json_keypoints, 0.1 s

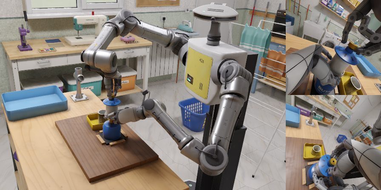R 571 -27 265, -1 2 -100, -56 -83 -1, 34, tips 14 26 134, 26 76 135, 7 75 135, -11 43 71. L 564 -18 161, 25 -85 -47, -96 -28 0, 43, tips 12 -11 134, 16 -92 135, 7 -48 68, -11 -46 60. Base. Camera 919 1141 818, -36 -84 -41, -92 38 4
{"right": {"points": [571.5, -28.5, 384.6, 585.6, -4.4, 264.9, 555.5, -48.7, 264.4], "thumb": [14.5, 25.7, 134.1], "index": [25.6, 75.6, 135.2], "middle": [6.8, 75.2, 134.7], "ring": [-10.8, 43.4, 71.2]}, "left": {"points": [534.7, 83.5, 217.6, 534.1, -27.0, 161.2, 594.6, -9.3, 161.2], "thumb": [12.1, -10.7, 133.9], "index": [16.1, -91.7, 135.3], "middle": [6.6, -48.2, 67.5], "ring": [-11.2, -46.5, 60.1]}, "base": [0.0, 0.0, 0.000]}

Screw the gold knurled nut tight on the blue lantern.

{"right": {"points": [571.5, -25.8, 385.9, 573.7, 0.5, 265.8, 568.4, -52.7, 265.9], "thumb": [14.7, 25.1, 134.1], "index": [25.4, 76.3, 135.2], "middle": [6.9, 74.7, 134.7], "ring": [-10.7, 43.4, 71.3]}, "left": {"points": [534.6, 83.4, 217.7, 541.2, -25.0, 161.1, 587.2, -11.5, 161.0], "thumb": [15.1, -25.0, 132.9], "index": [17.3, -76.5, 134.5], "middle": [6.6, -48.2, 67.4], "ring": [-11.1, -45.7, 60.8]}, "base": [0.0, 0.2, 0.000]}
